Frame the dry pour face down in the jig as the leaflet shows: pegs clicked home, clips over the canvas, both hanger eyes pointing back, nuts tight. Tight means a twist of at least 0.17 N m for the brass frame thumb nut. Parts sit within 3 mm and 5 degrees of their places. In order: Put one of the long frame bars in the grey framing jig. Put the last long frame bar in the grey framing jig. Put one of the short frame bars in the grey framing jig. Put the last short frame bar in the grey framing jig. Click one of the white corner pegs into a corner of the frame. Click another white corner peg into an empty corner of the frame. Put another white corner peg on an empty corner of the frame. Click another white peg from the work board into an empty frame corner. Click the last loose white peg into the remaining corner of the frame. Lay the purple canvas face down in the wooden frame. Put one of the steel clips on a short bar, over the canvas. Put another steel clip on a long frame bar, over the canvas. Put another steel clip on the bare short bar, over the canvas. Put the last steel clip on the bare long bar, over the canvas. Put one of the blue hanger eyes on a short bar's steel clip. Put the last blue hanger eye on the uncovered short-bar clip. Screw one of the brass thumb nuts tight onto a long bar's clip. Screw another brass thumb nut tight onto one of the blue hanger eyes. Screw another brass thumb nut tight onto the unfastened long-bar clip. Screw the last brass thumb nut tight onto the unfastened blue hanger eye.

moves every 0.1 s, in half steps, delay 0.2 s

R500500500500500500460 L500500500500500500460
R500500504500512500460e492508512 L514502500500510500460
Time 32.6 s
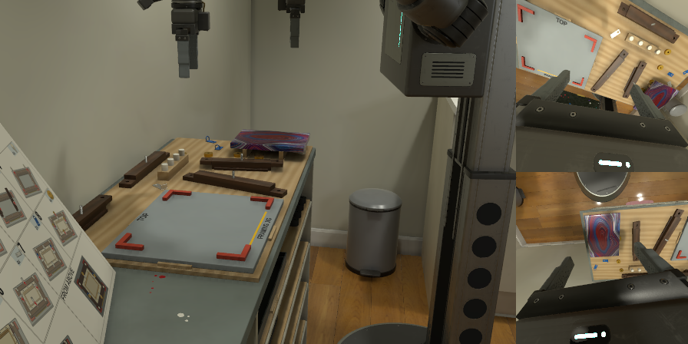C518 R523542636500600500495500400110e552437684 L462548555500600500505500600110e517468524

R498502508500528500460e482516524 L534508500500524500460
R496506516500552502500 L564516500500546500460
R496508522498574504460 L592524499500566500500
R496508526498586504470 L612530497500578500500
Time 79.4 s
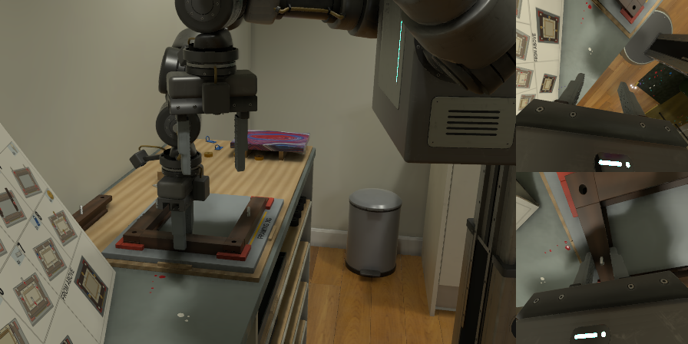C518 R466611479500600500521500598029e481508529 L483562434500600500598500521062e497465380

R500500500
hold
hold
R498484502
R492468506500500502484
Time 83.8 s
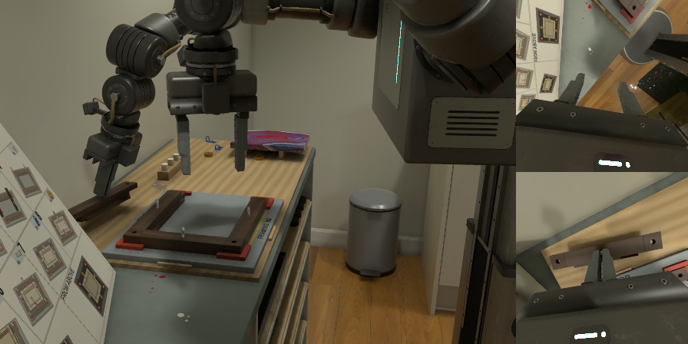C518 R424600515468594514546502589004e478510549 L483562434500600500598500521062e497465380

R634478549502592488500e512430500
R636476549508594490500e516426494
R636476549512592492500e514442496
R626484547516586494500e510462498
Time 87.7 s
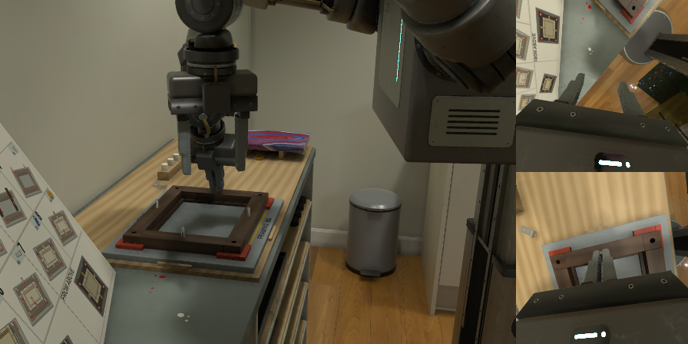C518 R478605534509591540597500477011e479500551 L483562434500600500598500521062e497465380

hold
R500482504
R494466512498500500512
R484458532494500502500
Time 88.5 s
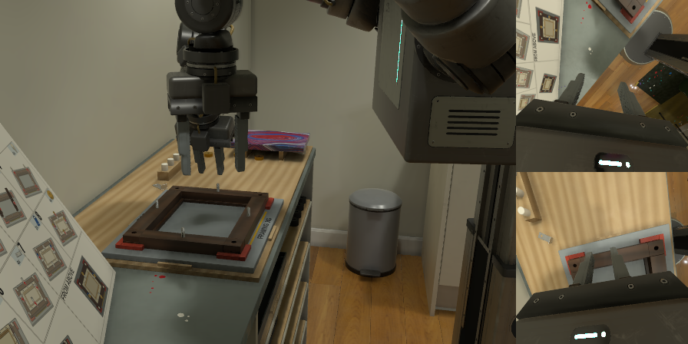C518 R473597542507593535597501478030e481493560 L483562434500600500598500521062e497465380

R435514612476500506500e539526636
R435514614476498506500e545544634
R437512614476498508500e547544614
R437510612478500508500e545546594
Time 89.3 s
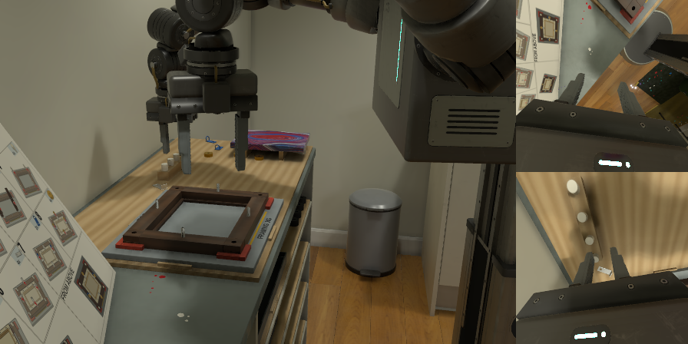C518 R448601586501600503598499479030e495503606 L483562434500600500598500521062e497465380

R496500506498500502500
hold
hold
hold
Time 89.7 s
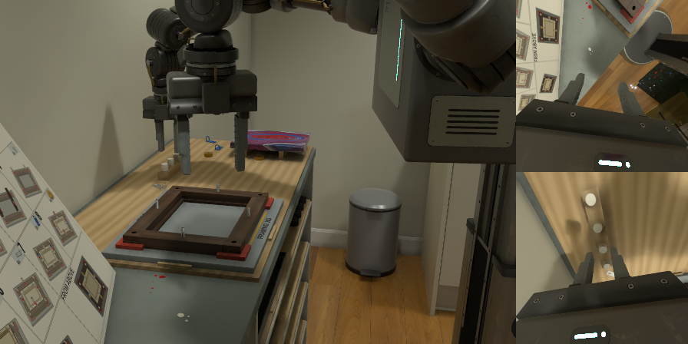C518 R445602590500600500598500479030e497505609 L483562434500600500598500521062e497465380

R500516498
R502532496
R502540496
R500534498
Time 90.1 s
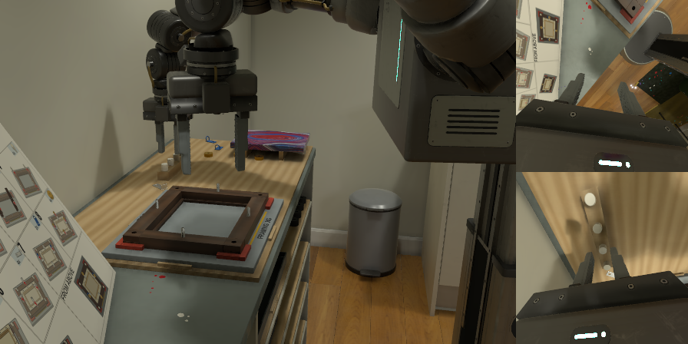C518 R445605590500600500598500479030e497507609 L483562434500600500598500521062e497465380

R500522500
hold
hold
R502498498500500500470
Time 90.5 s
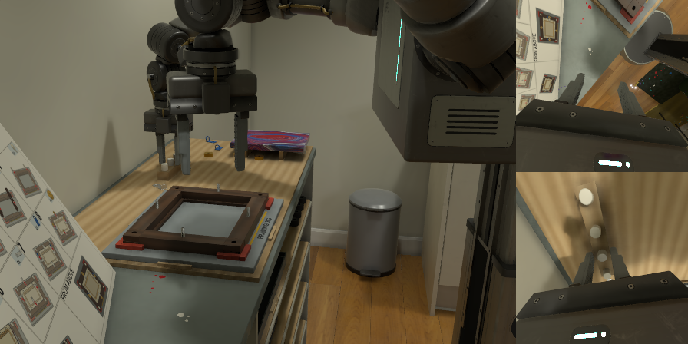C518 R445610590500600500598500479030e496510608 L483562434500600500598500521062e497465380

hold
hold
hold
hold
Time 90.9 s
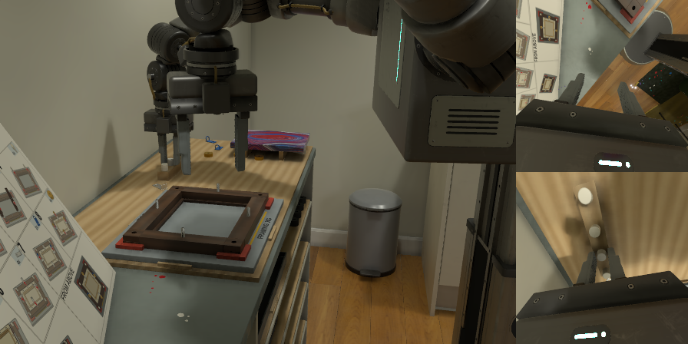C518 R445610589500600500598500479015e496510608 L483562434500600500598500521062e497465380

hold
R500500500
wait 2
R500482500
R500462496500496500500
R504446482500484500500
R510446462502466500500
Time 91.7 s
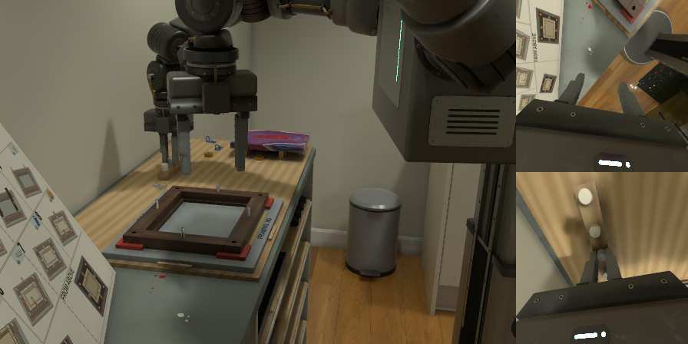C518 R445608589500600500598500480015e497508609 L483562434500600500598500521062e497465380

R512458436500444500500
R517478414500422500500
R521494396500406498500
R523502386500398500500
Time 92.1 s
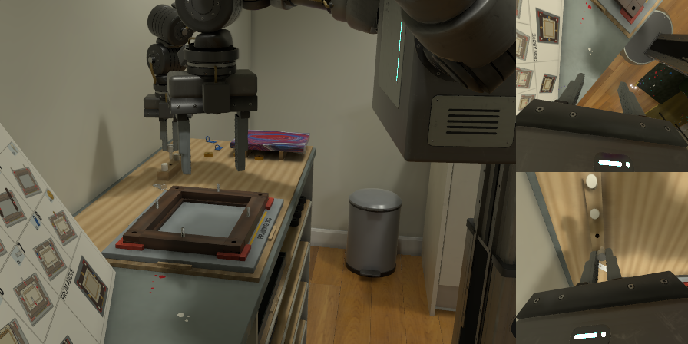C518 R447598580500600500600500509015e496501606 L483562434500600500598500521062e497465380

R525506382500394500500
R525508384500396500500
R523506396500408500500
R519506412498422500500
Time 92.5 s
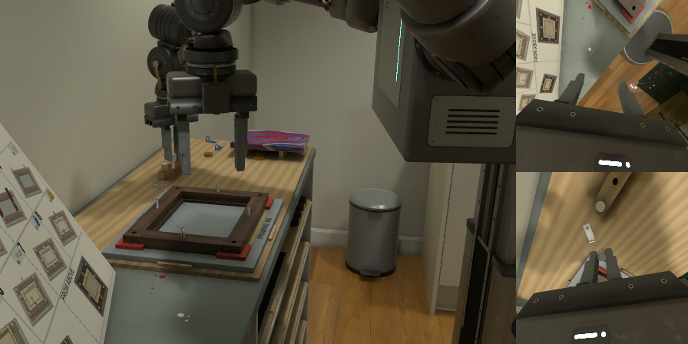C518 R452599560500600500575500566015e491499597 L483562434500600500598500521062e497465380

R512504438498444500500
R508502462500464500500
R504500482500484500500
hold
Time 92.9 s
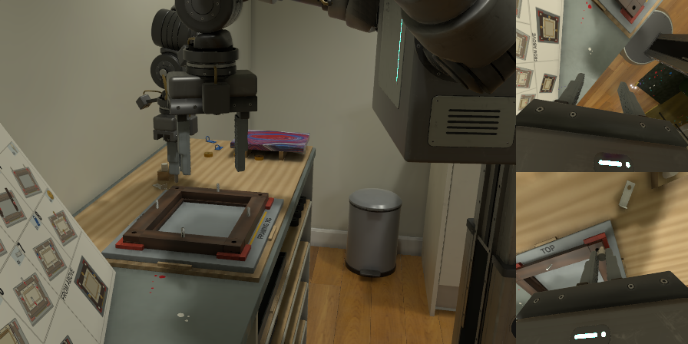C518 R456600542500600500528500596015e486498585 L483562434500600500598500521062e497465380

R500500500
hold
hold
hold
hold
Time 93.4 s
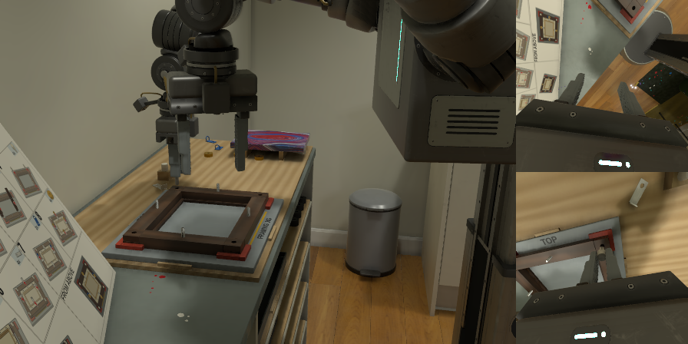C518 R456600540500600500521500598015e485498584 L483562434500600500598500521062e497465380

hold
R500502502
R500506502
R500512502
R500516502
R500516500
R500512500
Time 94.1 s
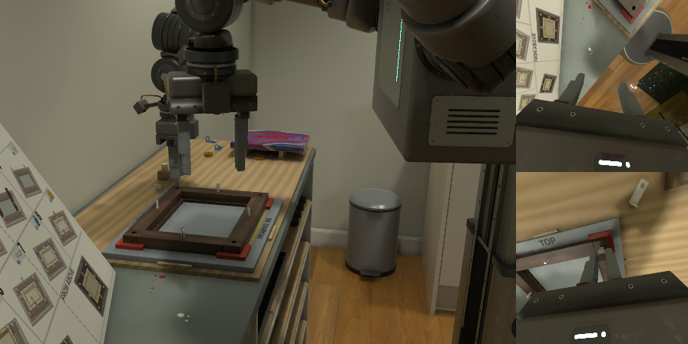C518 R456602540500600500521500598015e485499584 L483562434500600500598500521062e497465380

R500506500
hold
hold
R500508500
R500512500
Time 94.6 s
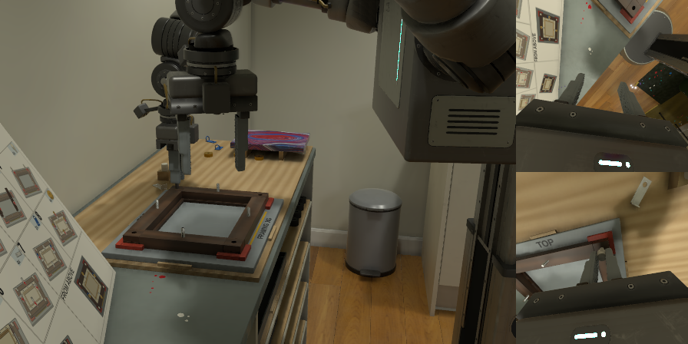C518 R456603540500600500521500598015e484500583 L483562434500600500598500521062e497465380

R500518500
R500522500
R500524500
R500526502
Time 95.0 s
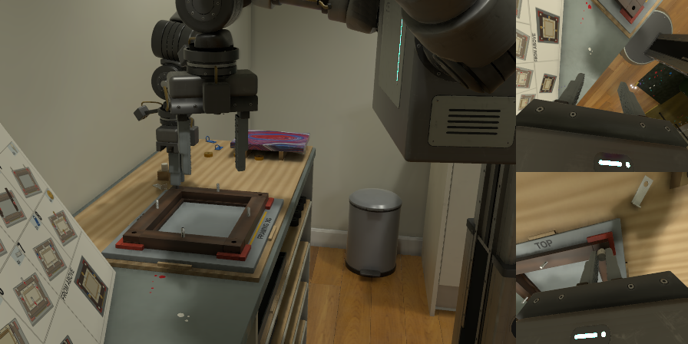C518 R456605540500600500521500598015e484502583 L483562434500600500598500521062e497465380

hold
hold
hold
hold
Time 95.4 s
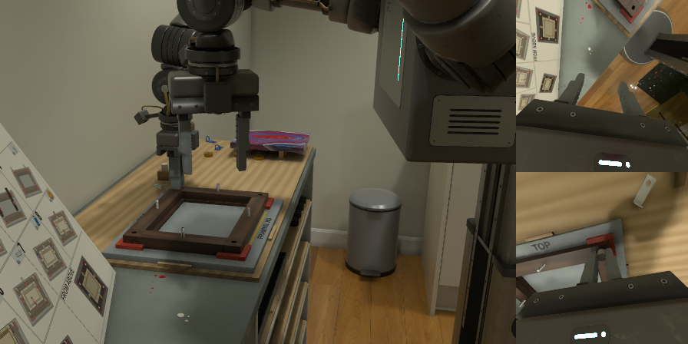C518 R456607540499600500521500598015e484503583 L483562434500600500598500521062e497465380

hold
R500512500
R500506500
R500500500
R500494500
R500492500
hold
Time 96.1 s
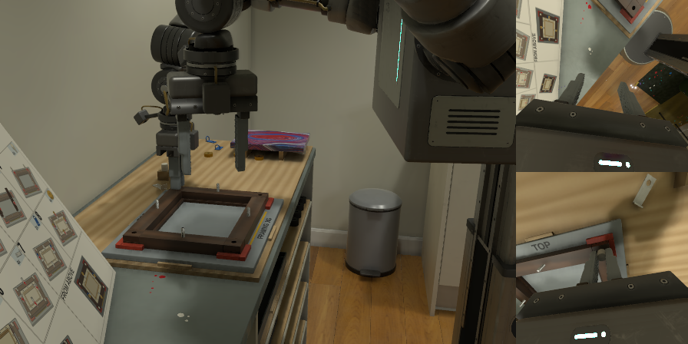C518 R456607540500600500521500598015e484503583 L483562434500600500598500521062e497465380

hold
hold
hold
hold
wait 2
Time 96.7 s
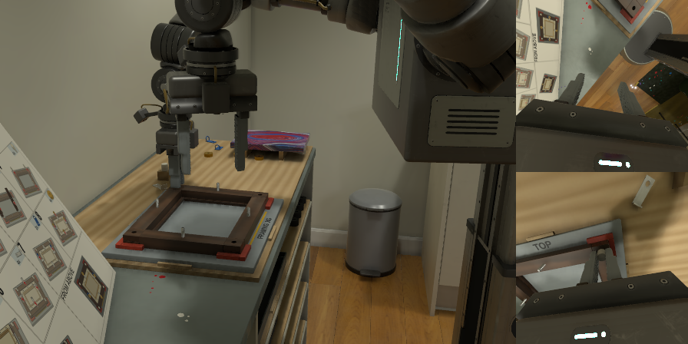C518 R456606540500600500521500598015e484503583 L483562434500600500598500521062e497465380

R502500500
R502502500
R500504500
R500504500500498500512
hold
R500502500500500500500
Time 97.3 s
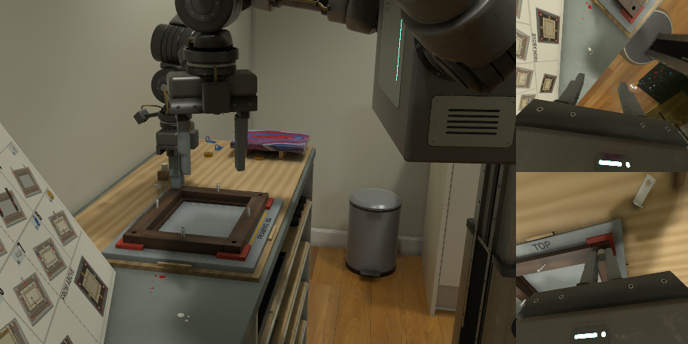C518 R456607540500600500521500598015e484503583 L483562434500600500598500521062e497465380

hold
hold
hold
R502482502e504478500
R502462506500496500504e508466504
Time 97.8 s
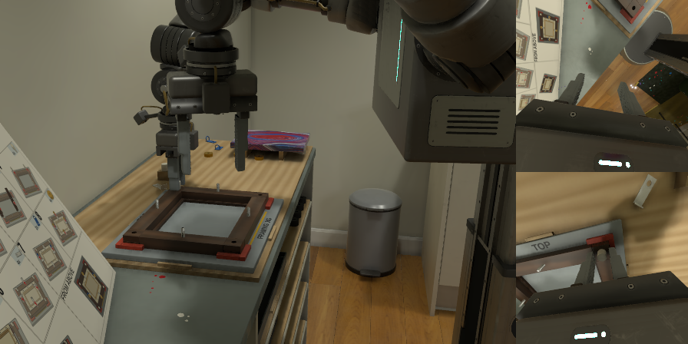C518 R456607540500600500521500598027e484503583 L483562434500600500598500521062e497465380

R498446520500486500500
R498446538500474500500
R496462568500458500500e528474550
R493484596500442500500e534494568
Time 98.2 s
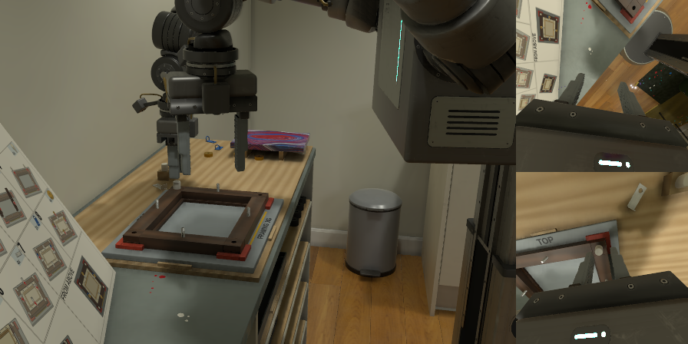C518 R456598544500600500512500599031e487495586 L483562434500600500598500521062e497465380

R489502616500428500500e537516578
R489512624500422500500e539528578
R489516628500418500500e539530572
R491514626500418500500e540532566
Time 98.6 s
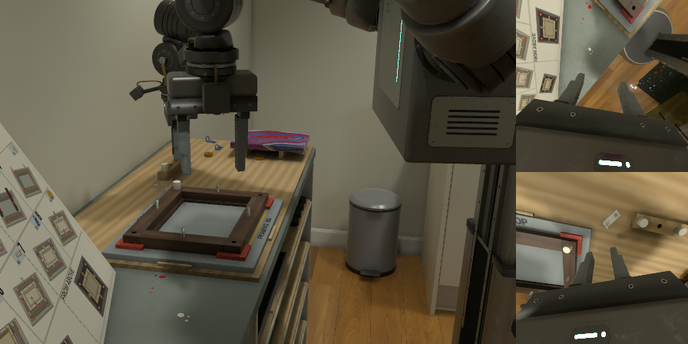C518 R453597566500600500465500594031e494497602 L483562434500600500598500521062e497465380

R491514628502418500500e540534560
R491514626502418500500e536526548
R491514622502420500500e530524538
R489512610500428500500e522516526
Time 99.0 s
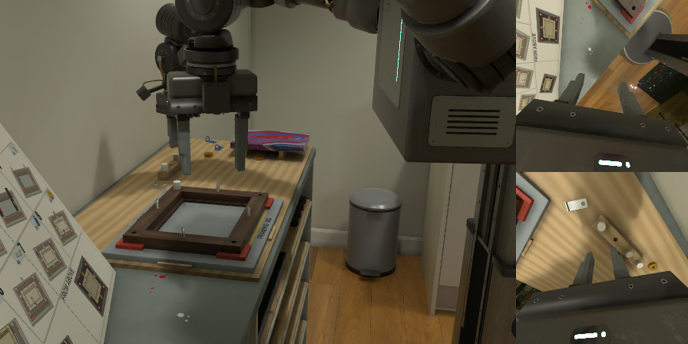C518 R451599588500600500424500565031e500502612 L483562434500600500598500521062e497465380

R491508584500444500500e514518518
R496506552500464500500e510512512
R498502524502482502500e504510506
R500500508
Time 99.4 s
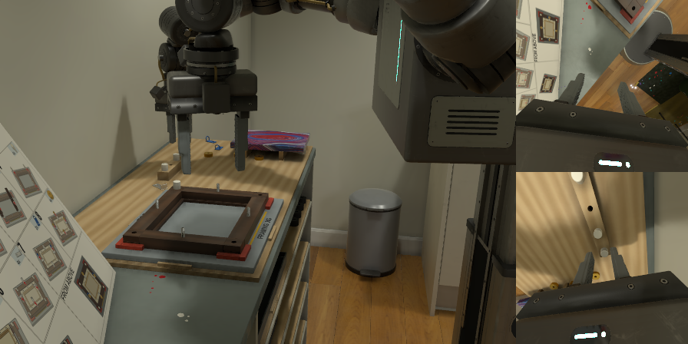C518 R449602609500600499403501525031e504506618 L483562434500600500598500521062e497465380

hold
R500500498500500500500
R500500500
R500500500
hold
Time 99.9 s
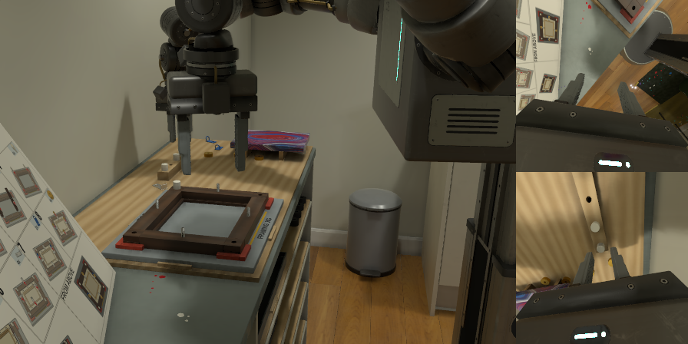C518 R449602611500600500402500521031e505507619 L483562434500600500598500521062e497465380

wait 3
R502516498
R504534498
R504540498
R502536500
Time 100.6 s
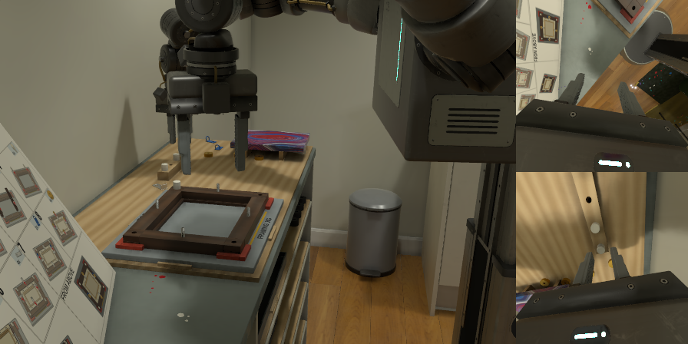C518 R450605610500600500402500521031e505509618 L483562434500600500598500521062e497465380

R500520500
R500508500
hold
R500500500500500500470
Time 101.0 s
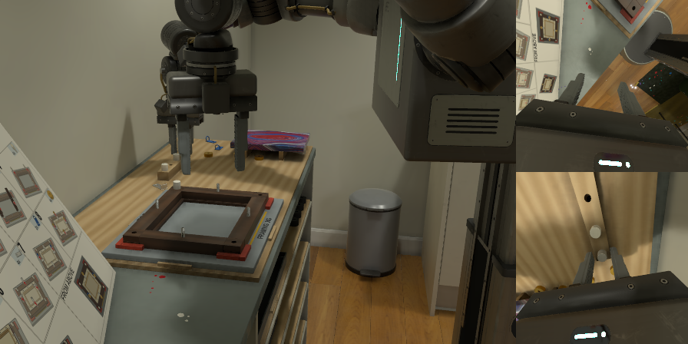C518 R450610610500600500402500521031e504512618 L483562434500600500598500521062e497465380

hold
hold
hold
hold
hold
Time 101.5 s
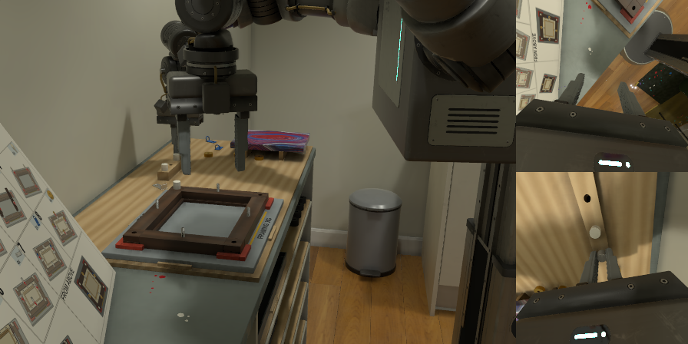C518 R450610610500600500402500521015e504512618 L483562434500600500598500521062e497465380

R502480498
R504462496500502500500
R510446482500506500500
R522444464500512500500
R538454438500522498500
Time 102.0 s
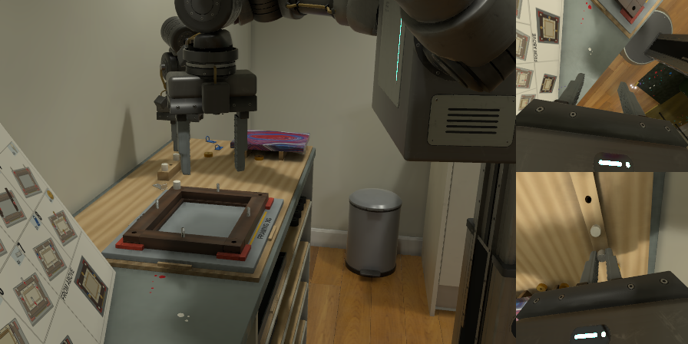C518 R450606610500600500402500521015e505510619 L483562434500600500598500521062e497465380

R551476420500530498500
R561492402498536498500
R565502394498540498500e500500500
R569504392500540498500e490500492
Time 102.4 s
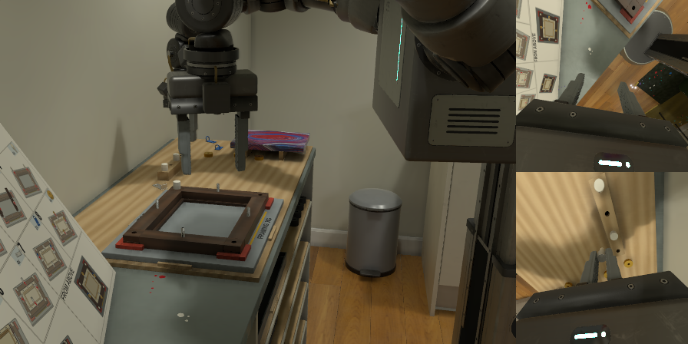C518 R459597597500600501407499538015e509506622 L483562434500600500598500521062e497465380

R569504388500540500500e478506480
R569504386498542500500e470506472
R569506388498542498500e458492458
R569506388498542498500e446484436
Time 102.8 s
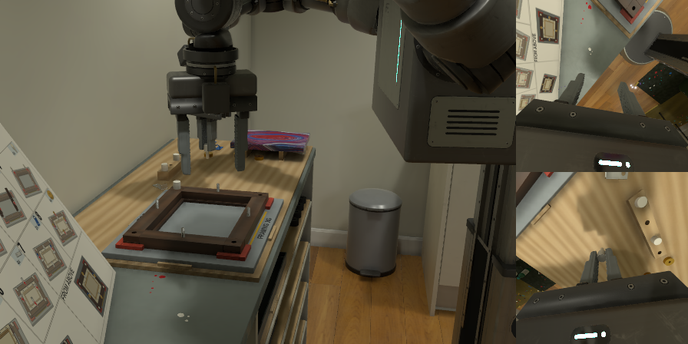C518 R471598578500600501420499560015e507506620 L483562434500600500598500521062e497465380

R569506390500540498500e441488426
R569504390500540498500
R567504392500540500500
R561504400498538500500
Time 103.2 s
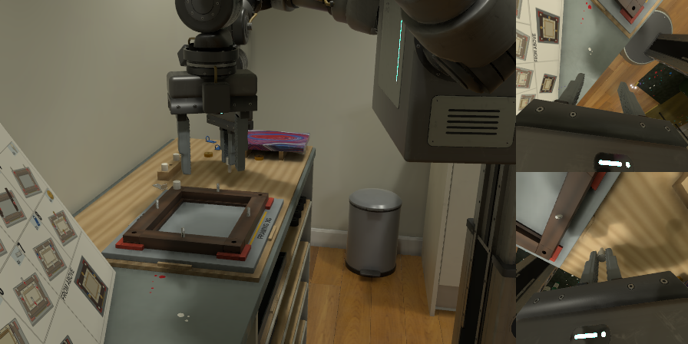C518 R485599555500600500440500580015e497504608 L483562434500600500598500521062e497465380

R553504418498532500500
R536502442498522498500
R522502464500514498500
R510500484
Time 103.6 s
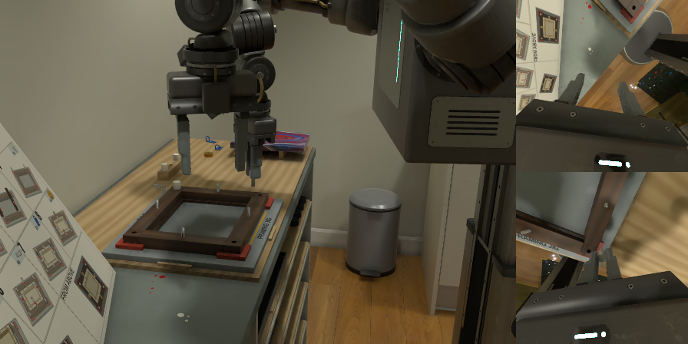C518 R498600535499600500463500593015e486505589 L483562434500600500598500521062e497465380

R504500496
hold
hold
hold
hold
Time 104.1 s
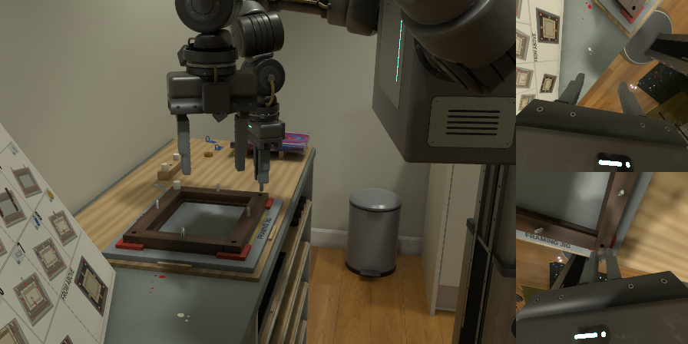C518 R501600531500600500469500595015e483506583 L483562434500600500598500521062e497465380

hold
R500504500
R498508500
R498512500
R496514502
R498516500
